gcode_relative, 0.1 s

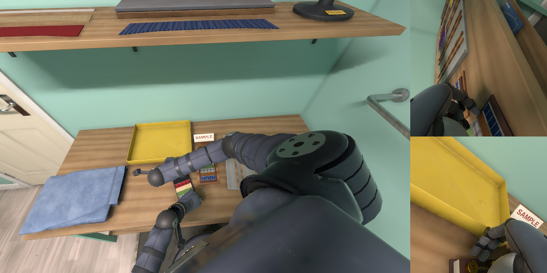R 482 -163 56, 0 -7 -100, 66 -75 5, 28, tips 15 25 124, 24 69 125, 7 69 125, -10 41 66, -21 39 59. L 316 -144 24, 48 -15 -86, 30 95 1, 35, tips 14 -13 125, 15 -81 125, 6 -43 74, -10 -40 66, -21 -39 60. Base. Head -42 52. Camera 105 -50 795, 46 -41 -79, -67 -74 0

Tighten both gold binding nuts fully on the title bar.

T1 G91 G1 X0.1 Y-1.8 Z-1.6 A0.0 B0.0 C0.0 S27.4
T1 M100 (thumb) 0.2 1.2 0.0
T2 G91 G1 X0.0 Y0.0 Z0.0 A0.0 B0.0 C0.0 S31.3
